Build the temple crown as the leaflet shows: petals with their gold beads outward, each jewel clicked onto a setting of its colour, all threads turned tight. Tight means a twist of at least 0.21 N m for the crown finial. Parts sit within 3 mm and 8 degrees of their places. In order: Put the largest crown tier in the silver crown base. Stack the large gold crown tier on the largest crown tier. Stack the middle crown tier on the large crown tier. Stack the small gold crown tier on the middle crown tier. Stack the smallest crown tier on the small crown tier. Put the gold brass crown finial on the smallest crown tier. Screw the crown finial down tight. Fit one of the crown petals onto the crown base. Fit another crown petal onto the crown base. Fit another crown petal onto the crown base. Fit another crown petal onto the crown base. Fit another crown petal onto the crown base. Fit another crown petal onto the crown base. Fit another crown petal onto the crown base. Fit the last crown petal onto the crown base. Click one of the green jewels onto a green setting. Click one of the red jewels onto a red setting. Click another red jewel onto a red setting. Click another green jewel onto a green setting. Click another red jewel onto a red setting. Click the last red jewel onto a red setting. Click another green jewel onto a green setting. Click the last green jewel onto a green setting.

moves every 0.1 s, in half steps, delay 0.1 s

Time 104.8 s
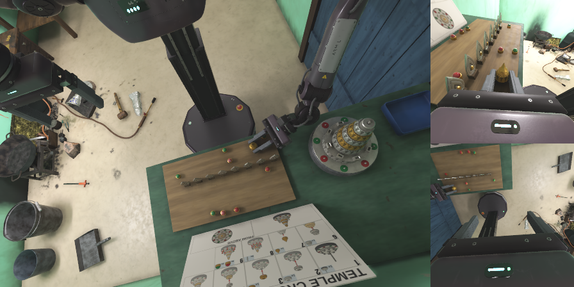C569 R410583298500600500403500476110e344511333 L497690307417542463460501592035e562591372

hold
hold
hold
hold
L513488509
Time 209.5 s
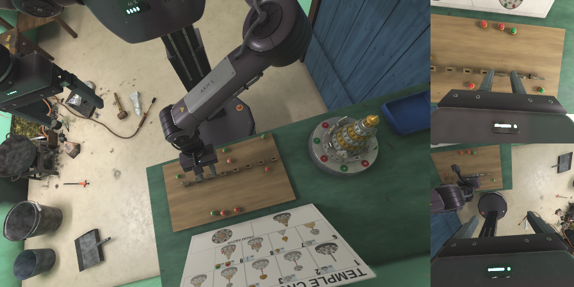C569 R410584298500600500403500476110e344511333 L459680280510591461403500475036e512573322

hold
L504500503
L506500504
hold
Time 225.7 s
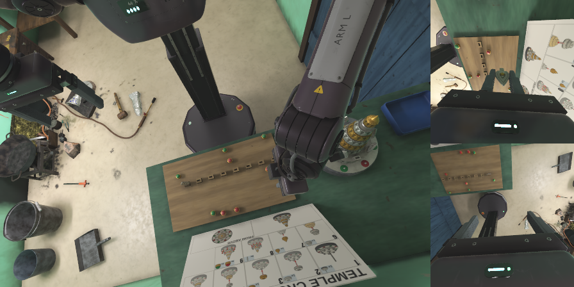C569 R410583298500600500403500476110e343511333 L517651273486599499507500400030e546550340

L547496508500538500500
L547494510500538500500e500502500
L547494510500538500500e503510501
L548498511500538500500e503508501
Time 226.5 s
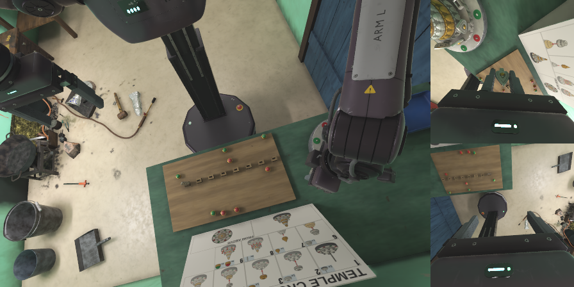C569 R410584298500600500403500476110e343511334 L539650277488599507451500413030e549551342

L553500516500538500500e498510496
L556502519500538500500
L559504519500538500500
L560506521500538500500e497512495
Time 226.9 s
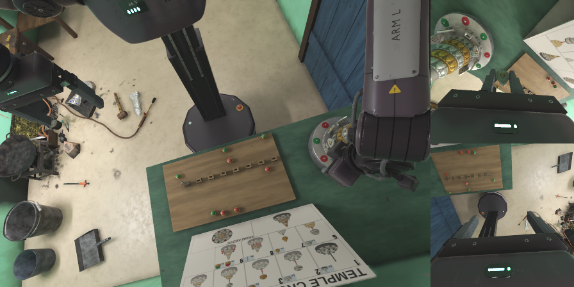C569 R410583298500600500403500476110e344511334 L552651280490599510428500430030e549551343

L561508523499538498500e502514499
L563514527499538498500e502516499
L566520529500538500500e504524498
L564530533500536500500e502532499
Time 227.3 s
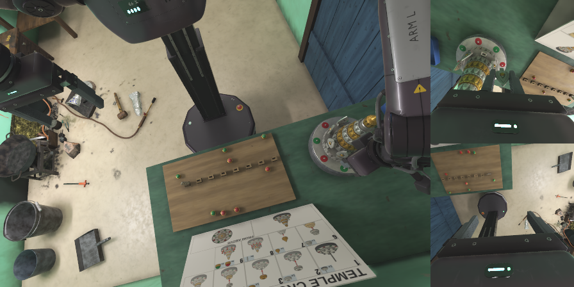C569 R410583298500600500403500476110e343511334 L566654285493599512411500454030e551555344

L559540533499536498500e501540497
Re504498496 L544544525499532498500e497542495
L524546517500524500500e489540492
L507534510500516500500e492534488
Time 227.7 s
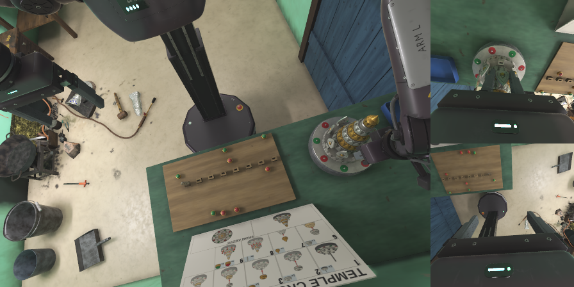C569 R411584298500600500403500476110e343511333 L576664290496599514403500476030e551563344

L500518504499508498500e492524493
L497510504
hold
hold
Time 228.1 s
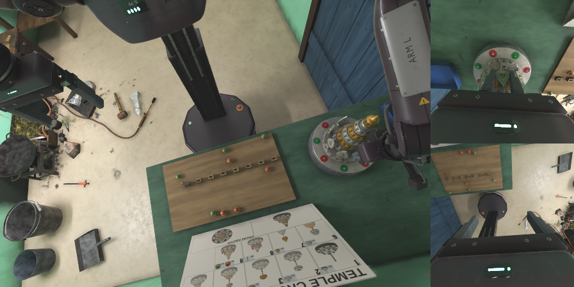C569 R411583298500600500403500476110e343511334 L576667290497599514402500479030e551565344

hold
hold
L496496502
L492494502
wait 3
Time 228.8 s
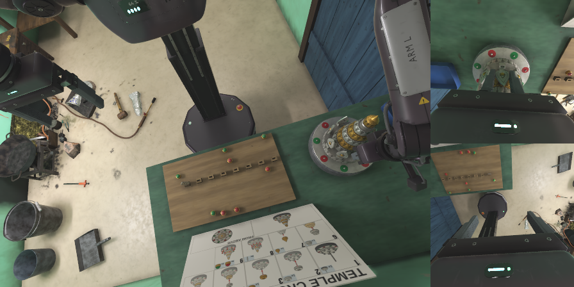C569 R411583298500600500403500476110e344511334 L576667290497599513402500479030e551565344

L497500504500500509500
L497500504500498513500
L497504504499498516500
L497506504498498514500
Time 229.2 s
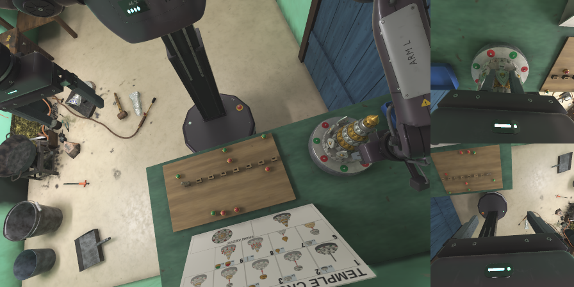C569 R411583298500600500403500476110e344511334 L576667290490599513403494478030e549568342

L496510502
L497512504
L496514504500500500500
L496514504
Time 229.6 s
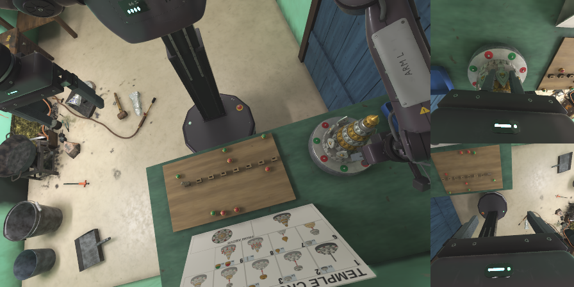C569 R411583298500600500403500476110e344511334 L576670290485598513403489478030e547572340

L496508504
hold
hold
L496498504
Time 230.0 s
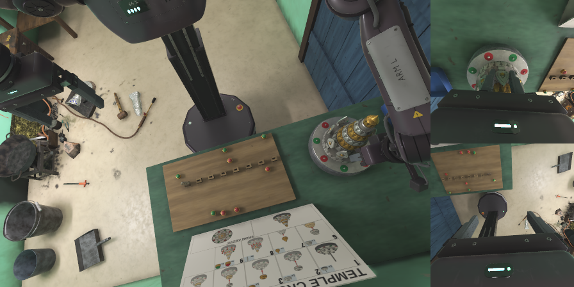C569 R411583298500600500403500476110e344511334 L576672290485598513403489478030e546573340

L496498504500500500510
L496498504500500500506
hold
hold
L497494504
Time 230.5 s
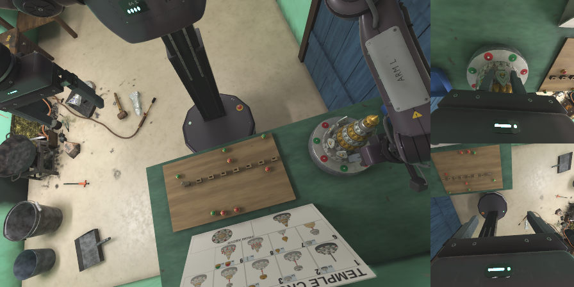C569 R411583298500600500403500476110e344511334 L575672290485598513403488478036e546573339

L498476496
L498458487
L490454476497500499500
L477460463495500498500
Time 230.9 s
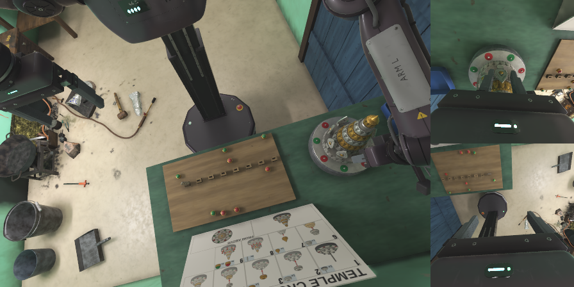C569 R411583298500600500403500476110e344511334 L575665286485598512403488478036e544570337

L451474448494500496500
L429488435492498497500
L412498432489498496500
L407500440488500495500
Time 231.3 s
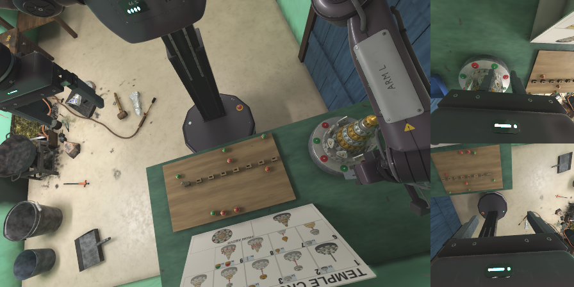C569 R410583298500600500403500476110e344511334 L562662272488599506403489478036e539568333

L403500446487500496500
L401502451487500496500
L400504457486500494500
L396504463483498493500
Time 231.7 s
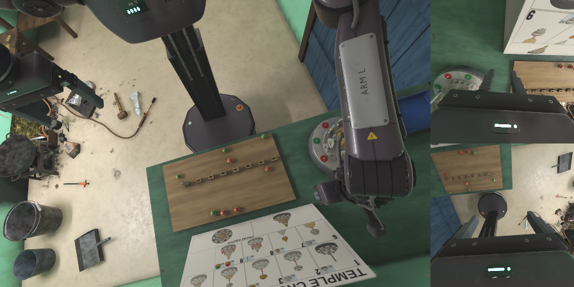C569 R410583298500600500403500476110e343511334 L540663260492600496403491479036e538567332

L394506468483498493500
L393506474482500496500
L390508482481500494500
L391508488483498493500
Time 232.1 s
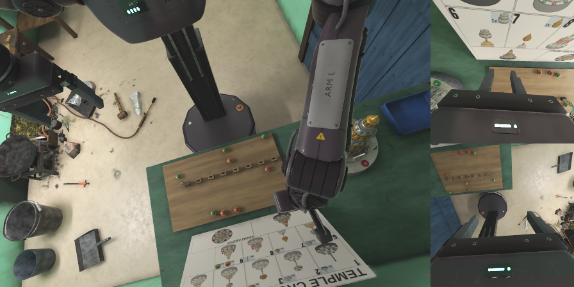C569 R410583298500600500403500476110e343511334 L517665253497599483402494479036e537568332

L392508494483498493500
L392508499481498494500
L394508507481498494500
L392508512483498493500
